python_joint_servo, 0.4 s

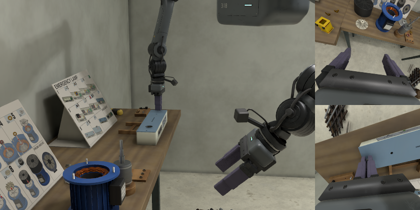R joints 44 94 -120 96 -13 -3 129, 96 -604 897, 0 0 -100, 65 76 0, 7. L joints -8 65 -9 85 -41 14 -135, 466 463 1012, 54 -48 -69, -58 -81 11, 94. Torso joints 630. Base. Camera 974 1170 1383, -43 -87 -23, -90 45 -2
right.servo_j([0.761, 1.643, -2.099, 1.670, -0.234, -0.047, 2.253])
right.gripper.move(0.007)
left.servo_j([-0.146, 1.138, -0.161, 1.482, -0.720, 0.251, -2.348])
left.gripper.move(0.094)
torso.move(0.630)
base.move(0.000, 0.000, 0.000)

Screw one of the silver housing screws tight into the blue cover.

right.servo_j([0.754, 1.643, -2.091, 1.670, -0.235, -0.048, 2.783])
right.gripper.move(0.022)
